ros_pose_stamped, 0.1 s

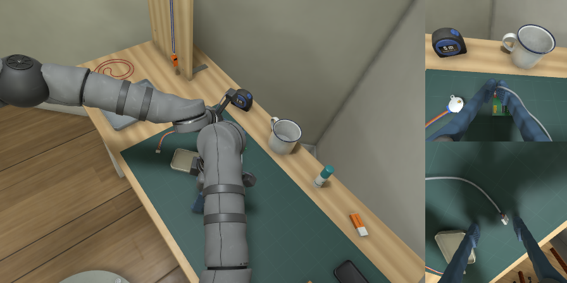R 554 -132 807, -7 12 -99, -85 -53 0, 68. L 775 -97 831, 67 -23 -71, -33 -94 -1, 2. Camera 304 -325 1496, 48 33 -81, 64 -76 7
right_pose: {position: {x: 0.5545, y: -0.1325, z: 0.8071}, orientation: {x: -0.872, y: 0.484, z: 0.062, w: 0.034}}
right_gripper: {position: 0.0677}
left_pose: {position: {x: 0.7746, y: -0.0970, z: 0.8308}, orientation: {x: 0.911, y: -0.156, z: 0.376, w: 0.061}}
left_gripper: {position: 0.0021}

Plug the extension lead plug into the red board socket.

right_pose: {position: {x: 0.5681, y: -0.1391, z: 0.8330}, orientation: {x: -0.854, y: 0.512, z: 0.073, w: 0.056}}
left_gripper: {position: 0.0003}
